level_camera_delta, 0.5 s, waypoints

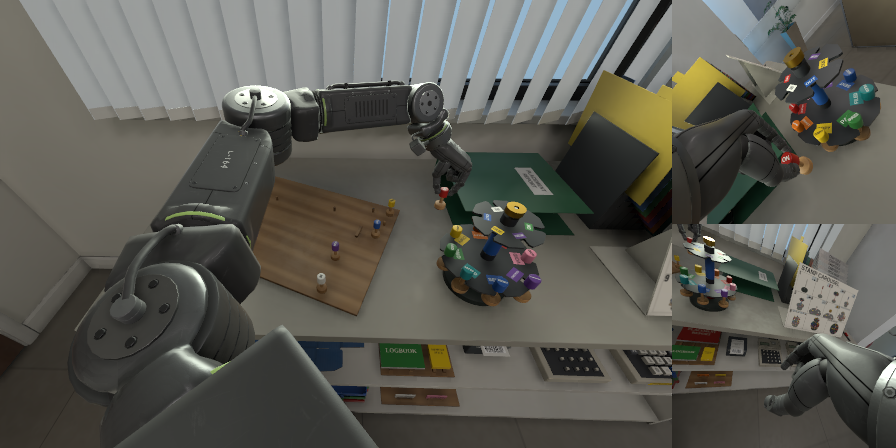R 476 351 -66, -22 96 15, 56 0 83, 26, tips 13 13 104, 13 66 106, 5 37 62, -8 34 56, -18 33 50. L 243 381 488, -1 100 -1, -98 0 19, 7, tips 13 -23 105, 14 -49 106, 6 -37 55, -8 -34 50, -18 -34 45. Base. Head 49 45. Camera 554, 0 70 71, 100 0 0

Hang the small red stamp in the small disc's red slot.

R500500500500500500499t500500500m500500500r500500500l500500500 L621457470501500499493t500494499i501506498m500501500r500500500l500500500 B500500500 E499500
